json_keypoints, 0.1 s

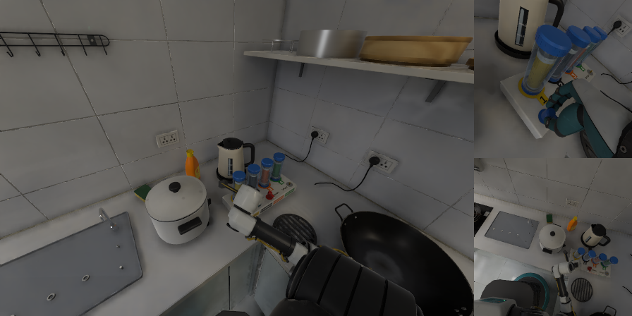R 356 -426 886, 17 5 -98, 28 -96 0, 15, tips 15 30 124, 24 60 125, 6 60 126, -10 43 55, -22 42 51. Base. Head -45 34. Camera 70 -68 1466, 57 -59 -58, -71 -71 2
{"arm": {"points": [336.5, -431.8, 1003.7, 351.5, -408.7, 885.6, 361.3, -442.3, 885.5], "thumb": [14.6, 30.2, 124.3], "index": [24.1, 60.1, 125.0], "middle": [6.3, 60.3, 125.9], "ring": [-10.2, 42.6, 55.5], "little": [-22.0, 42.3, 50.9]}, "base": [0.0, 0.0, 0.000], "head": [-0.787, 0.591]}

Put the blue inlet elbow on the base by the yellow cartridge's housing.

{"arm": {"points": [336.5, -431.7, 1003.5, 351.0, -406.9, 885.4, 361.9, -444.0, 885.3], "thumb": [14.6, 27.2, 124.3], "index": [23.1, 63.1, 125.0], "middle": [6.3, 63.3, 125.9], "ring": [-10.4, 42.9, 55.2], "little": [-21.7, 42.3, 51.0]}, "base": [-0.1, 0.0, 0.000], "head": [-0.786, 0.592]}
